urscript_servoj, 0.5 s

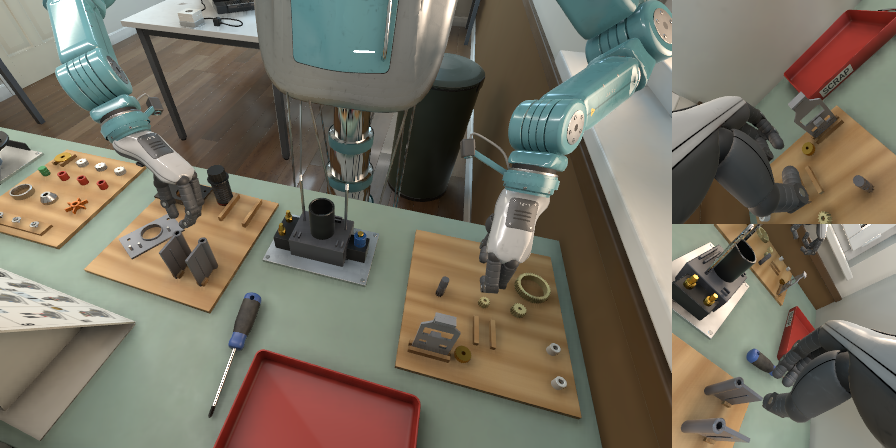R joints 58 49 -78 94 83 -37 -47, 484 -174 164, 25 -1 -97, 20 98 4, 20, tips 15 30 125, 21 64 125, 4 64 125. L joints 15 54 -33 110 27 -58 42, 444 321 142, 0 0 -100, -100 0 0, 15, tips 18 -26 106, 17 -68 107, 6 -43 74. Torso joints 429. Base. Camera 781 182 567, -65 -18 -74, -28 96 1
servoj([1.0077, 0.8532, -1.3624, 1.6392, 1.4440, -0.6527, -0.8227]) # right
rq_move(203) # right
set_thumb([0.015, 0.030, 0.125]) # right
set_index([0.021, 0.064, 0.125]) # right
set_middle([0.004, 0.064, 0.125]) # right
servoj([0.2539, 0.9496, -0.5724, 1.9147, 0.4776, -1.0036, 0.7385]) # left
rq_move(216) # left
set_thumb([0.018, -0.026, 0.106]) # left
set_index([0.017, -0.068, 0.107]) # left
set_middle([0.006, -0.043, 0.074]) # left
set_torso([0.429])
set_base([0.000, 0.000, 0.0000])

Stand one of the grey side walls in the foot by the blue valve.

servoj([0.9502, 0.7897, -1.3002, 1.3492, 1.7460, -0.7348, -1.4384]) # right
rq_move(202) # right
set_index([0.021, 0.065, 0.125]) # right
set_middle([0.004, 0.065, 0.125]) # right
set_index([0.017, -0.067, 0.107]) # left
set_middle([0.006, -0.044, 0.075]) # left
set_base([0.000, 0.000, -0.0004])
